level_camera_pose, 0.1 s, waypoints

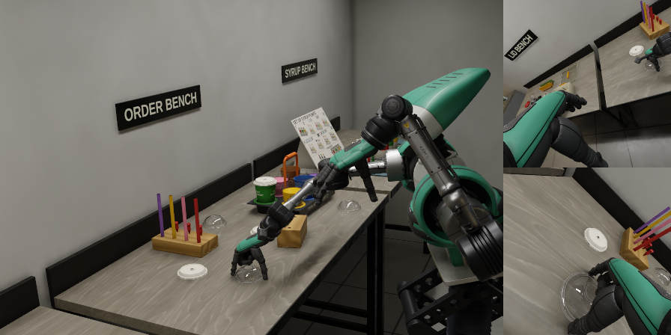R -45 738 1533, 0 100 0, -92 0 38, 62, tips 15 -5 124, 15 101 125, 6 44 68, -10 41 61, -21 40 55. L 187 385 1159, 0 100 0, 99 0 -13, 96, tips 15 12 123, 21 -106 124, 4 -106 125, -13 -107 122, -28 -104 102. Base. Camera 751, -1 26 97, 100 5 0
R489684633500600500408500538062t500500500i500500500m500500500r500500500l500500500 L547596540500600500599500487096t500500500i500500500m500500500r500500500l500500500 B500500500

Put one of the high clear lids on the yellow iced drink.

R496669653500600500412500547047t500505501i500495502r500499501
